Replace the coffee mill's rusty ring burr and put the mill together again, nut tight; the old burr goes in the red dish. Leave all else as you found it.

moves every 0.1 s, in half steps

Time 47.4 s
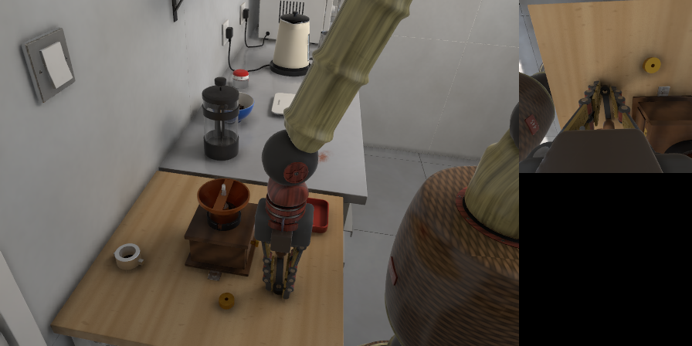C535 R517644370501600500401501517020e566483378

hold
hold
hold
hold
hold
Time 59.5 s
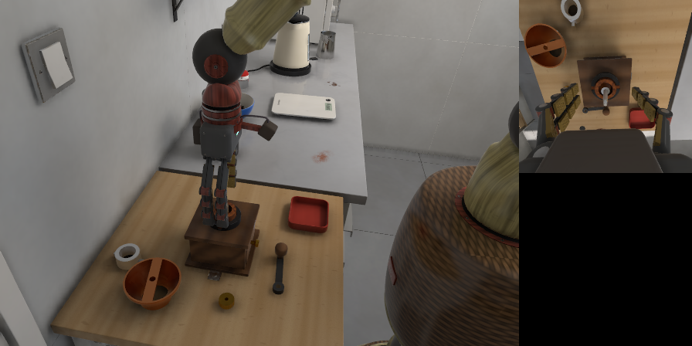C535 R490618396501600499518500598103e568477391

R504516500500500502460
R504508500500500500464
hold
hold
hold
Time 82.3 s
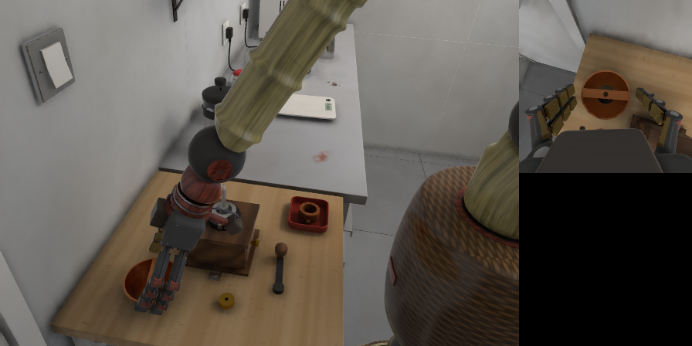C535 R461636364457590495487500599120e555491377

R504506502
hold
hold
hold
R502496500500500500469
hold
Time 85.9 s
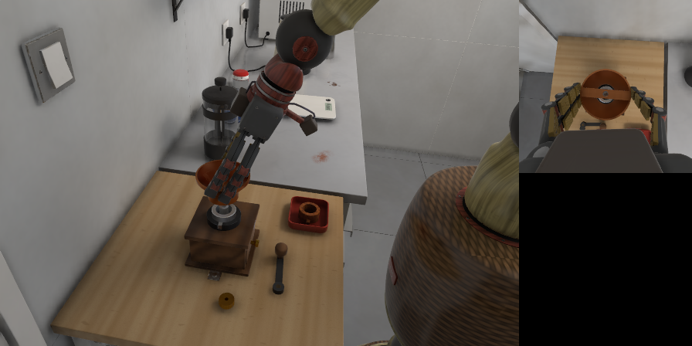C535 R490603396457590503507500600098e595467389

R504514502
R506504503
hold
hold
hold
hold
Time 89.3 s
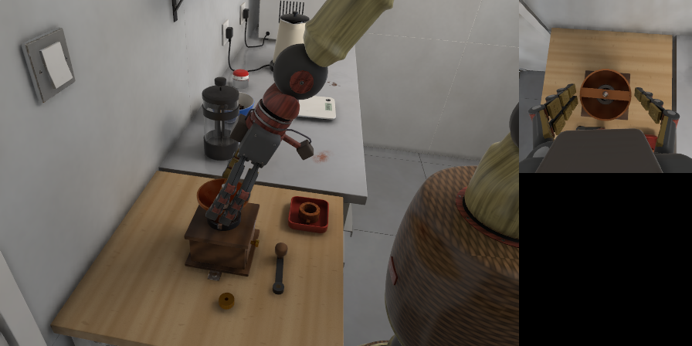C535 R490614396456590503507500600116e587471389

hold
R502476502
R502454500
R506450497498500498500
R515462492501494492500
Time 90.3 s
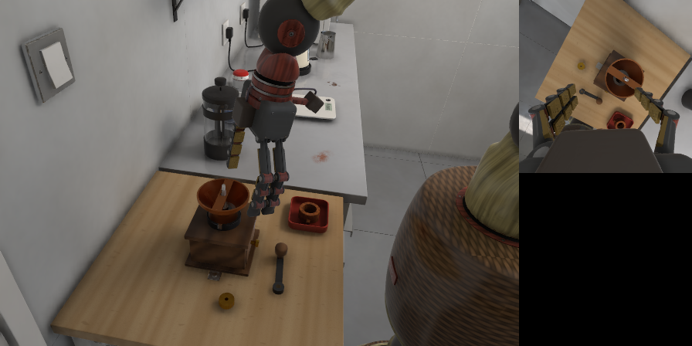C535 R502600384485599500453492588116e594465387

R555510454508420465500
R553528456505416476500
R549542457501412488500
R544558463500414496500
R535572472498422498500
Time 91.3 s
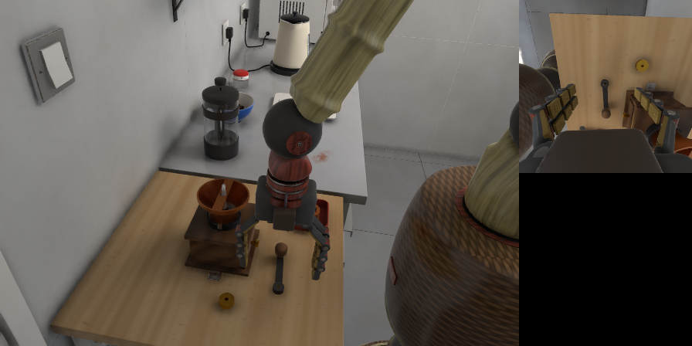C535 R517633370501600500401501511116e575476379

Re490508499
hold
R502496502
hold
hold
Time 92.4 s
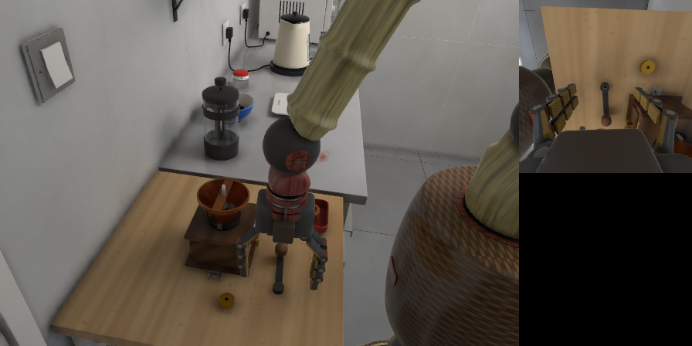C535 R517640370501600500401501511112e569480378

R504524502500500502460
R504514502500500502460
R504506502500500500460
R502500500500500500460
R502496500500500500460
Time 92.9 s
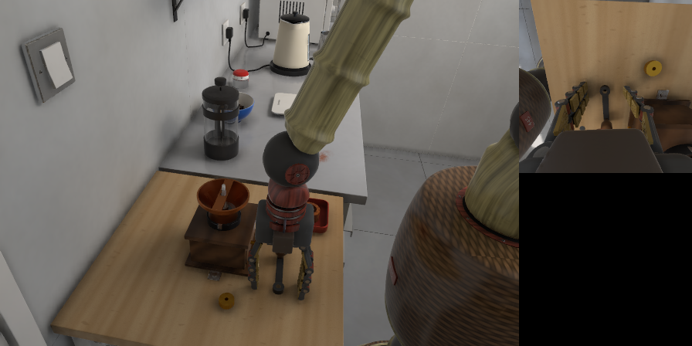C535 R517645370500600500401500510069e566483377

hold
hold
hold
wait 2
R502498502500500500474
hold
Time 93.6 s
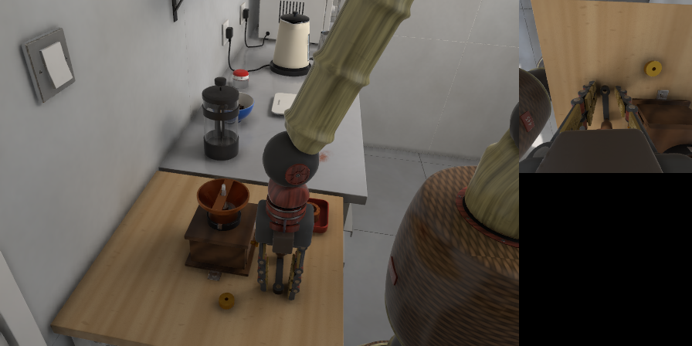C535 R517645370500600500401500510039e566483377

hold
hold
hold
hold
hold
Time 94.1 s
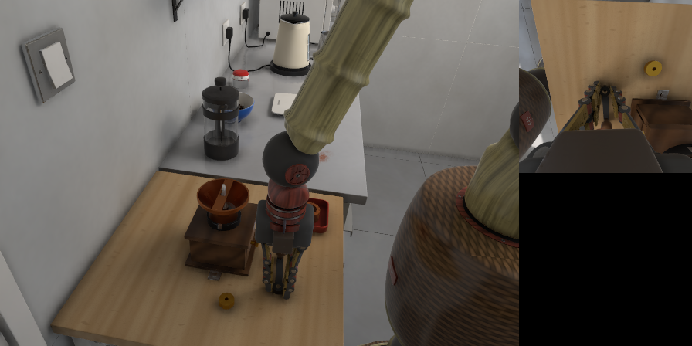C535 R517645370500600500401500510020e566483377

hold
hold
hold
R502492502
R502478502500500502504
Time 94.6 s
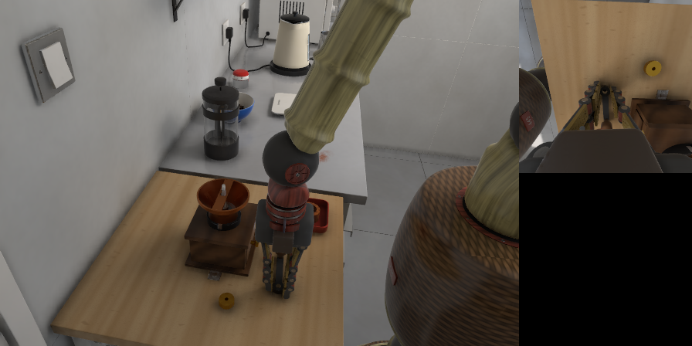C535 R517644370500600500401500510020e566483377

R502458502
R500432504500498500500
R493410507500496498500
R486398517500496498500
R477394524
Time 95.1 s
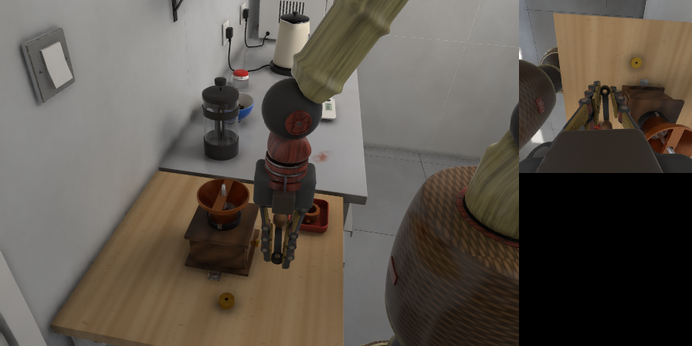C535 R516626371500600500400500508020e579473380

R468398533
R459406542500502500500
R446416550500506500500
R439428560500508498500
R434446565502508500500
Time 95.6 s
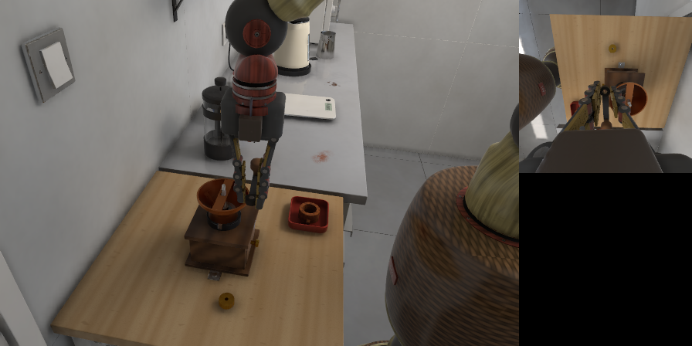C535 R501600385500600499401500513020e585467386

R434464565502508500500
R446484554502508500500
R461500540502508502500
R481512522
R497516508
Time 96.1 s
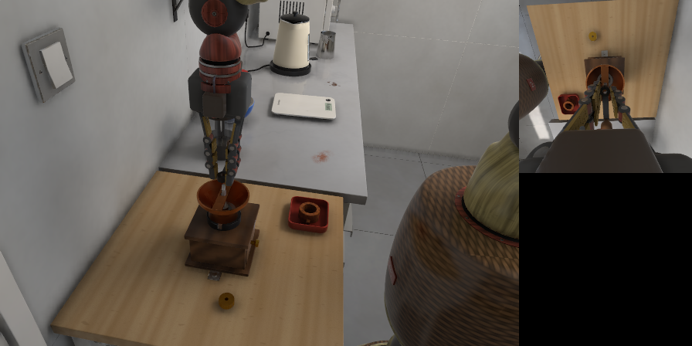C535 R490599396500600500402500518020e577470390

R504510500
hold
hold
hold
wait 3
R502498502
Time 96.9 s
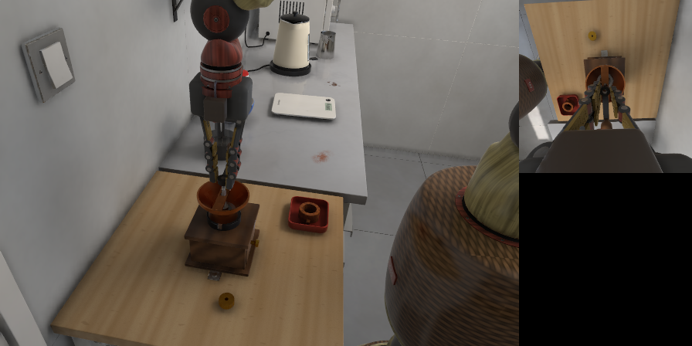C535 R490601396500600500402500518020e576470390

R502502504
R502506504
R504508502
R504510502
R502510502
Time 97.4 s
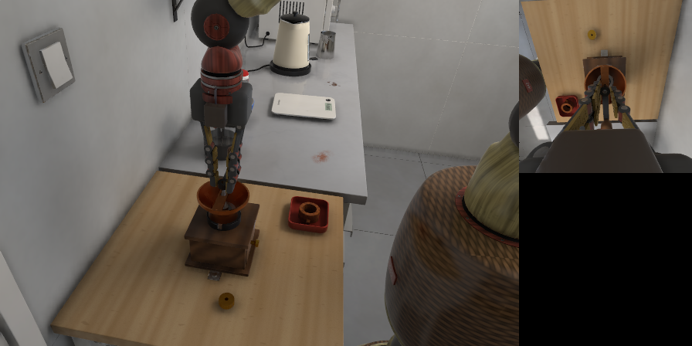C535 R490604396500600500402500518020e575471390

R502508502
R502504500
R504502500
R504500502
R502500502
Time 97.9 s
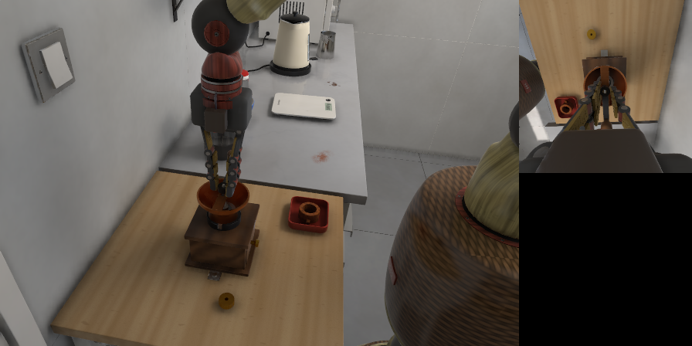C535 R490606396500600500402500518020e574472390

R502498502
hold
hold
R502500502
R502504502
R502508502
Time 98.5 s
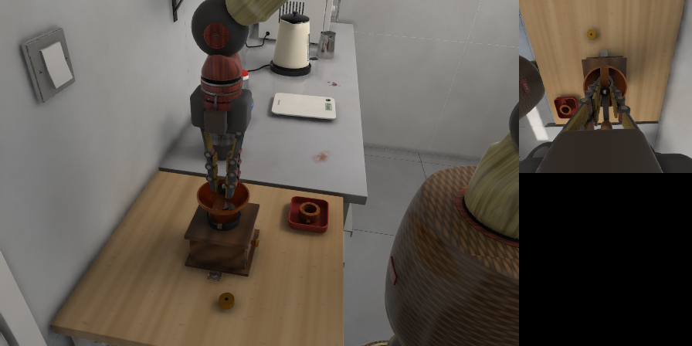C535 R490606396500600500402500518020e573473390

R502506502
R502502502
hold
hold
R502498502498500500512
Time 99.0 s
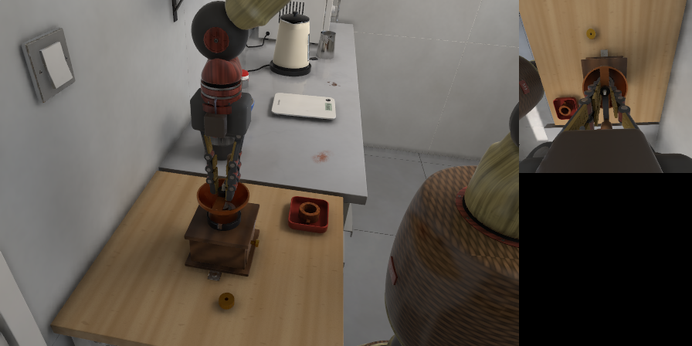C535 R490608396500600500402500518020e572473390

hold
hold
hold
hold
hold
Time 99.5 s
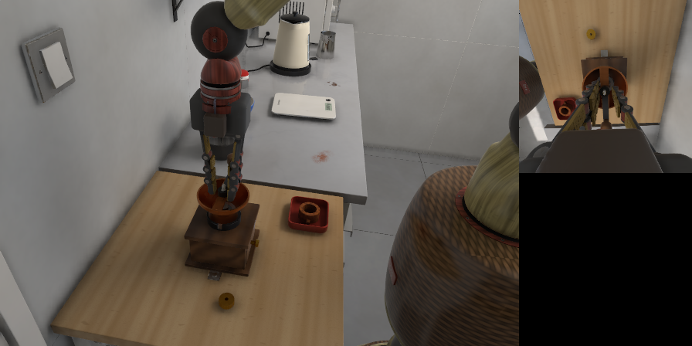C535 R490608396500600499402500518031e572473391

hold
hold
hold
hold
R504476502500500500508
R504454500
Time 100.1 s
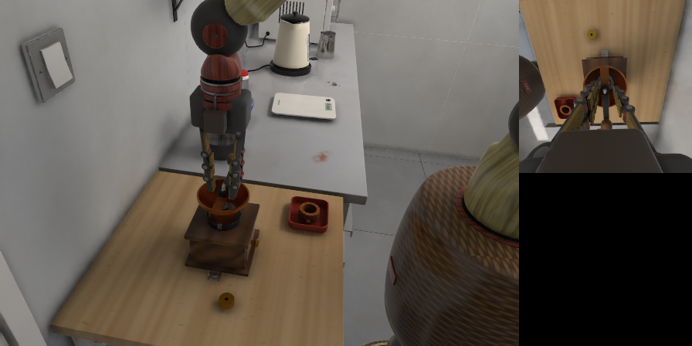C535 R490607396500600500402500518032e573472390

R502448498
R503460490500496500500
R505476470500484500500
R508492449500470500500
R510514427500454500500
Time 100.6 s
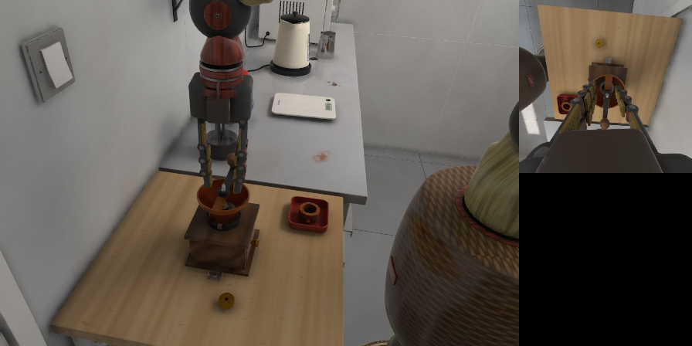C535 R491599387500600500400500502040e578469388

R511534417500444500500
R513554417500440500500
R510568425498440500500
R511578439498442500500
R510586451498444500500
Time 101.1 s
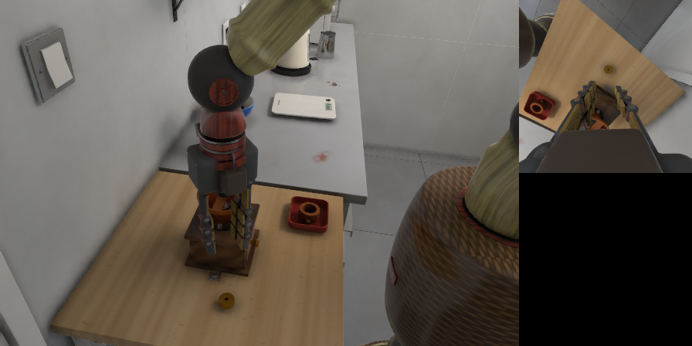C535 R493614368500600501412501453040e570475379

R508590463498448500500
R507590477498456500500
R503576488498474502500
R504556496498490502500
R504528502
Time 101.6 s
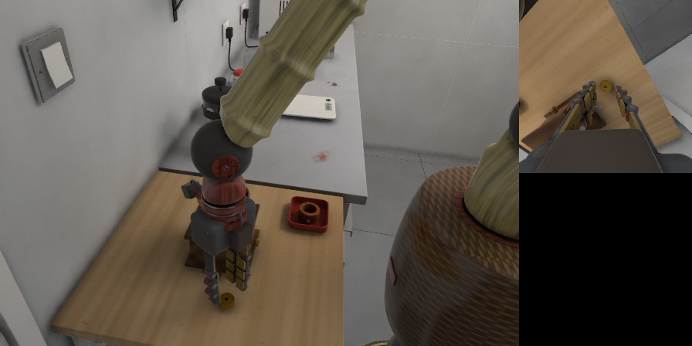C535 R494637361501600500432501427040e559486374

hold
R502496502
hold
hold
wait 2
R500514502
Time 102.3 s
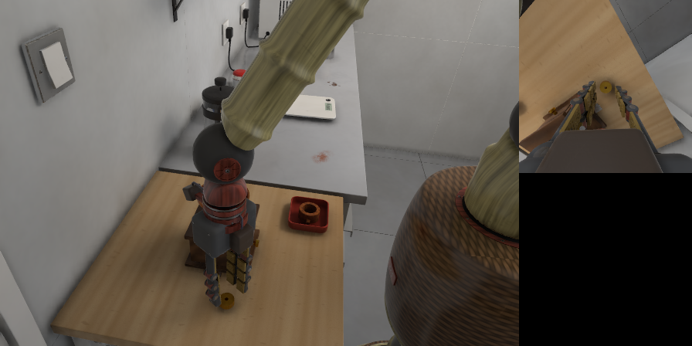C535 R494638361500600500431500427040e558486374

R500530502
R502530500
R502518500500500502500
hold
R504500502
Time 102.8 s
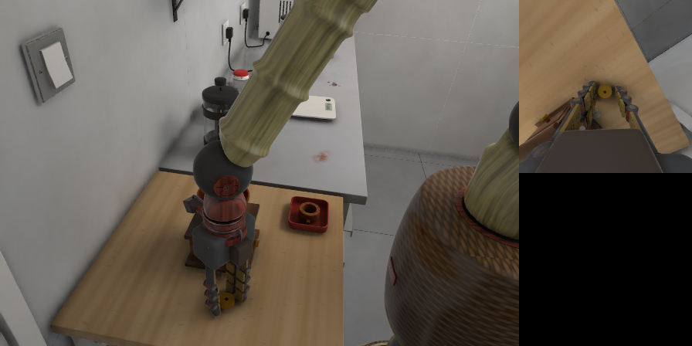C535 R493644361500600500431500427040e555490373

hold
hold
hold
R504496502500500500476
R504496502
hold
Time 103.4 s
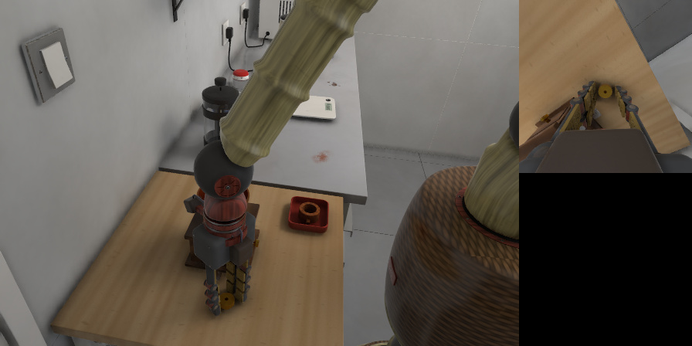C535 R493644361500600500431500427040e555490373

hold
hold
hold
hold
hold
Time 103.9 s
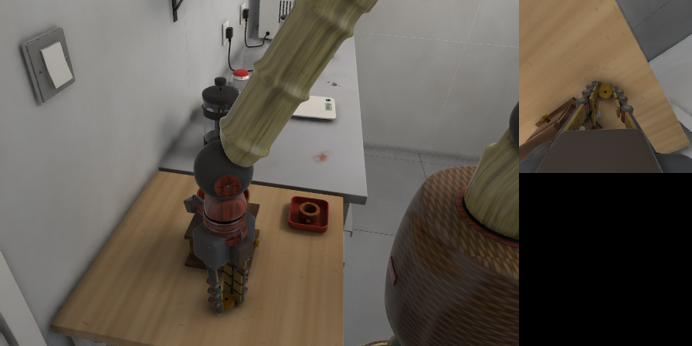C535 R493644361500600500431500427027e555490373

hold
hold
R502494500
R502478502
R502456502500498500500
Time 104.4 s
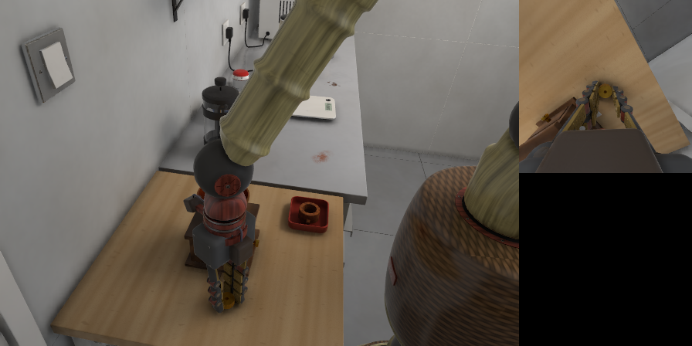C535 R493643361500600500431500427026e556489373

R501430506500486500500
R501410512500474500500
R500396520500466500500
R499392530500464500500
R495394542500466498500
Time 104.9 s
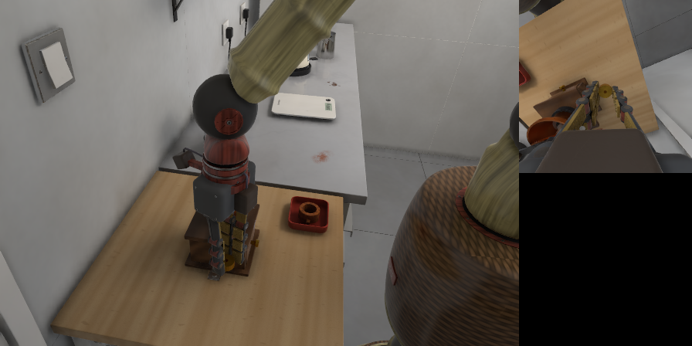C535 R493622364499600500447499415026e569477378

R496402554500468498500
R494412570500470498500
R493424582500474498500
R492442590500482500500
R492464590
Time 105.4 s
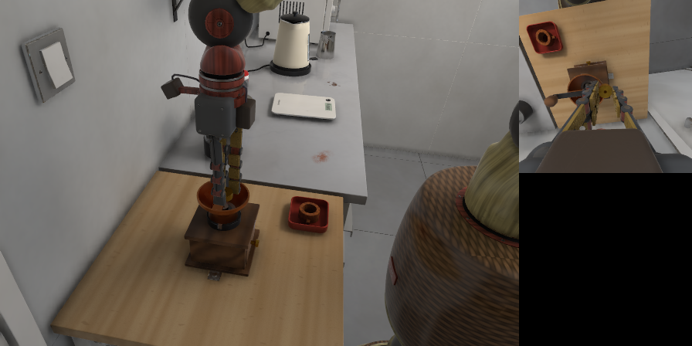C535 R491598384500600499473499404026e579469386

R494490574502500500500
R496512550502504500500
R499522524502504500500
R503520508
R504510502
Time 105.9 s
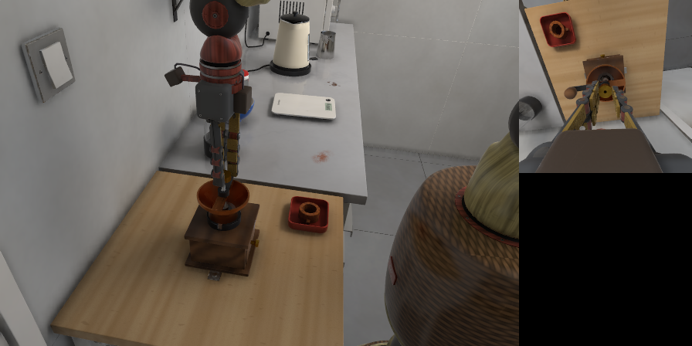C535 R490600396500600500472500404026e576471390

hold
hold
hold
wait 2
R502498500
hold
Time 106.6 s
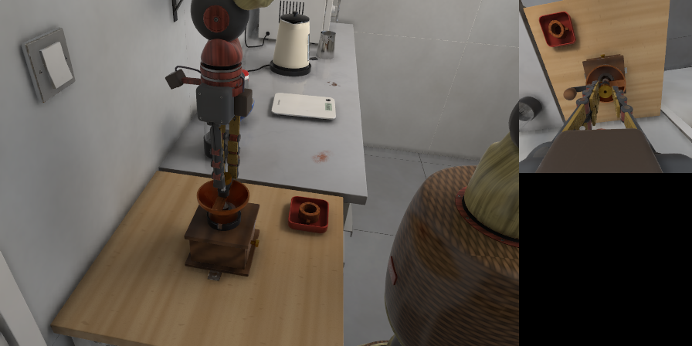C535 R490601396500600500472500404026e576471390

hold
hold
R502498502
R502500502
R502502502
R502502502
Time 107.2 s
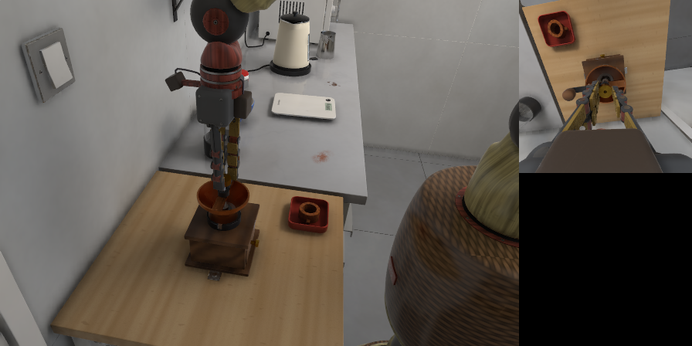C535 R490602396500600500472500404026e576471390

R502500502
R502500502
hold
R504498502
hold
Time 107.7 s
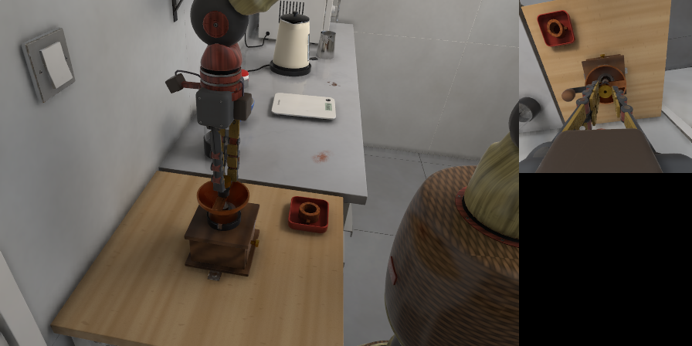C535 R490603396500600500472500404026e575471390

hold
R502500502
R502504502
R502504502
R502502502500510500500
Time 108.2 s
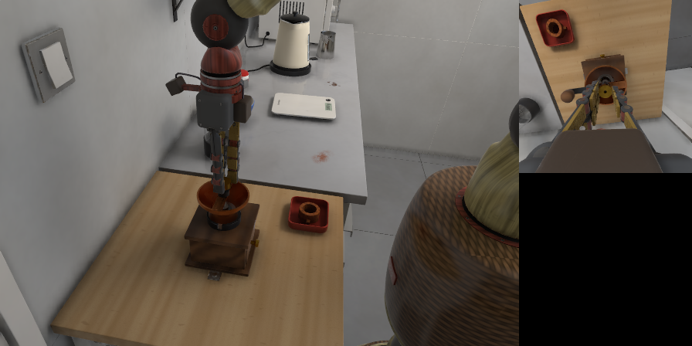C535 R490604396500600500471500404026e575472390

R502500502500550500500
R502500502500594500500
R502500502500614500500
R502500502500618500500
R502500502502620500500
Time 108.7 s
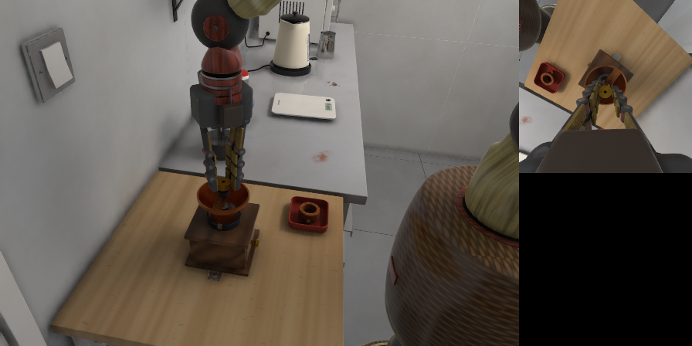C535 R490604396500600500406500465026e574472390

R502500502502620500500
R502500502500618500500
R502500502500618500500
R502500502500620500500
R502500502500620500500
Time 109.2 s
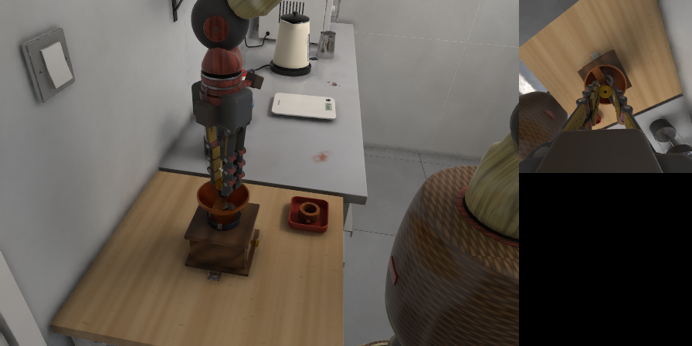C535 R490604396500600500428500570026e574472390

R502500502500618502500
R502500502500618502500
R502500502500620500500
R502500502500620500500
R502500502502618500500
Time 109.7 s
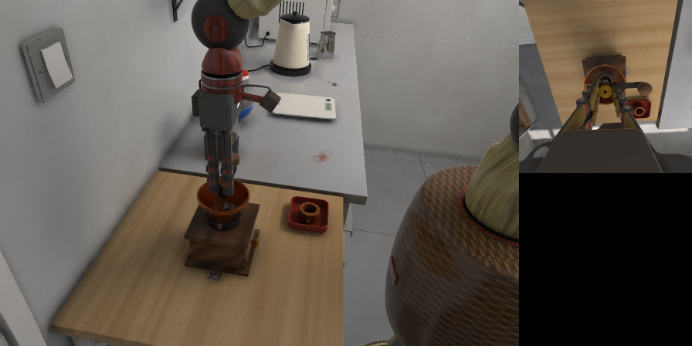C535 R491604396500600500532500595026e574472390

R502500502502618502500
R502500502502618502500
R502500502500620500500
R500500502500620500500
R500500502502618500500
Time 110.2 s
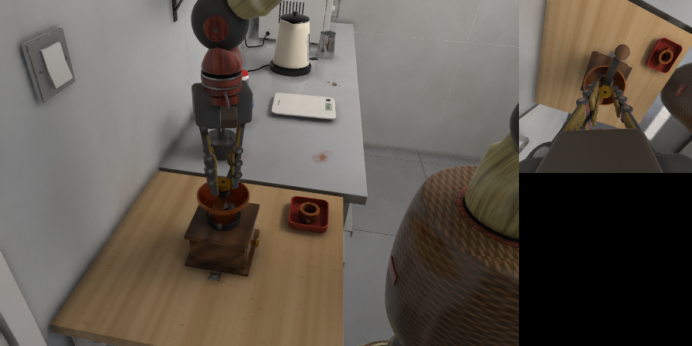C535 R491604396500600500599500513026e574472390

R500500502502618500500
R500500502502620500500
R502500504502620502500
R502500504502618502500
R502500504500618500500
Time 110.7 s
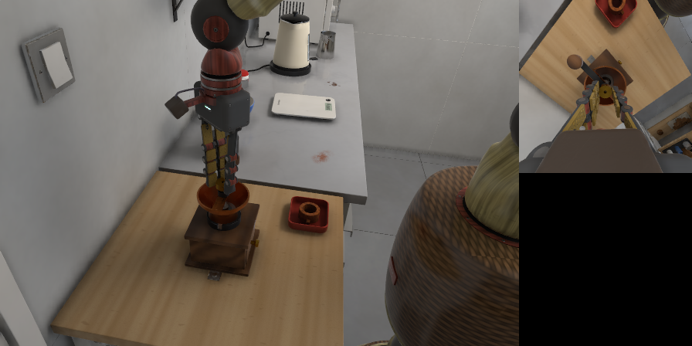C535 R490604396500600500555500416026e574472390

R502500504500610500500
R502500502502570500500
hold
R502500502
hold
R502500502500500500510
R502500502500500500508
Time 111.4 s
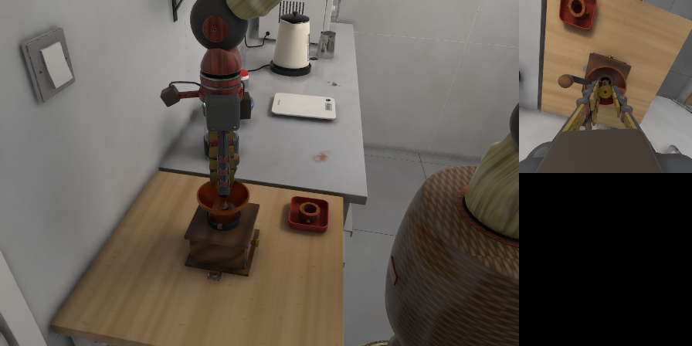C535 R490604396500600500515500401026e574472390

hold
hold
hold
hold
R504496502500490502500
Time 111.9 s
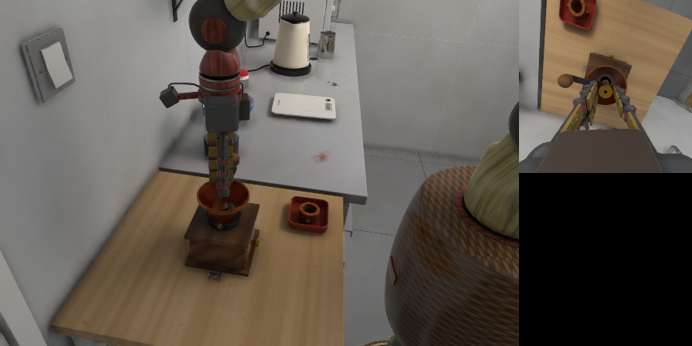C535 R490605396501600500515500401034e574472390

R504496502500450502500
R504496502500406500500
R502496502500384500500
R502496502500382500500
R504496502500382500500
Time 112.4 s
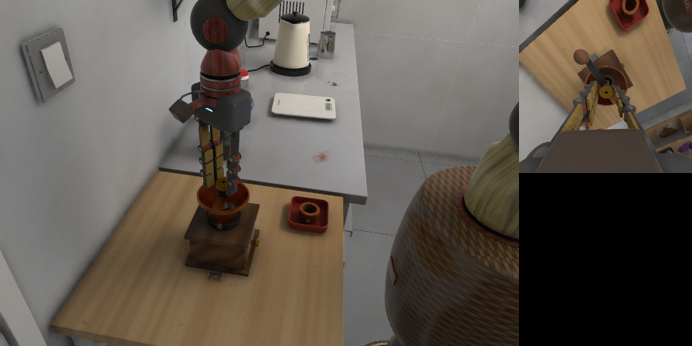C535 R490605396500600500582500443034e574472390

R504496500498382500500
R504498502498382500500
R502498502500380500500
R502496502500380500500
R502496502500382500500
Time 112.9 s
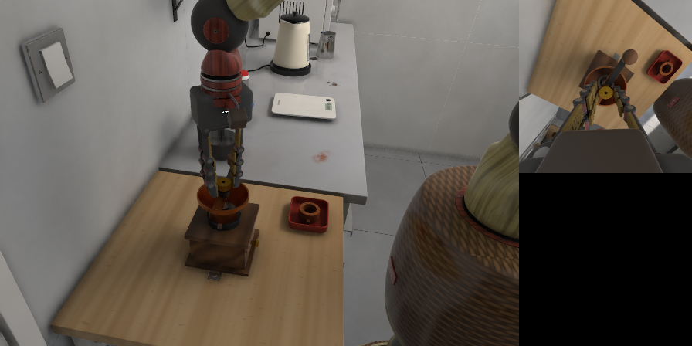C535 R490605396500600500592500540034e574472390

R504496502498382500500
R504498502498382500500
R502496502500382500500
R502496502500380500500
R502496500500380500500
